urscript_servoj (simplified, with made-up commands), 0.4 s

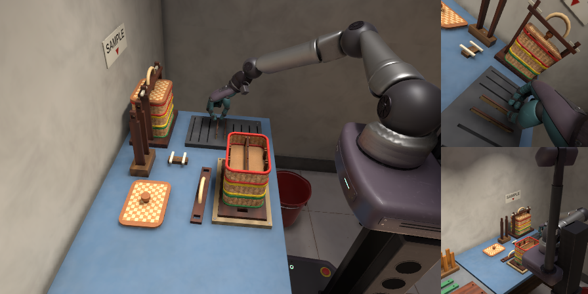R joints 86 87 59 71 -47 31 -44, 488 -424 73, -1 1 -100, 100 8 -1, 12, tips 15 33 125, 24 60 126, 6 60 125, -10 40 66, -21 39 59. Torso joints 813. Base. Camera 398 548 717, 6 -77 -63, -99 -13 6
servoj([1.4995, 1.5192, 1.0292, 1.2448, -0.8281, 0.5388, -0.7639])
rq_move(224)
set_thumb([0.015, 0.033, 0.125])
set_index([0.024, 0.060, 0.126])
set_middle([0.006, 0.060, 0.125])
set_ring([-0.010, 0.040, 0.066])
set_little([-0.021, 0.039, 0.059])
set_torso([0.813])
set_base([0.000, 0.000, 0.0000])

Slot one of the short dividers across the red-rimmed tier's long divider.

servoj([1.4866, 1.5923, 1.0274, 1.1947, -0.8620, 0.5190, -0.7889])
set_little([-0.021, 0.039, 0.060])
